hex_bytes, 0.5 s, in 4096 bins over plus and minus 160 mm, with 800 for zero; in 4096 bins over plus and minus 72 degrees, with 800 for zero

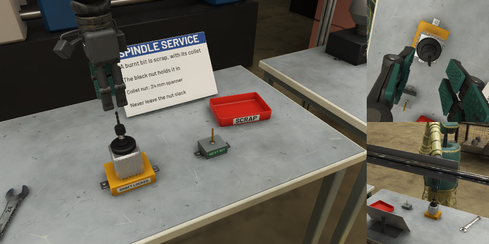R -173 306 544, 0 100 0, -45 0 89, 46. Base. Camera 568, -3 58 82, 100 5 0

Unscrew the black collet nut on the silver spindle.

7DA82785080380184D97A800800800
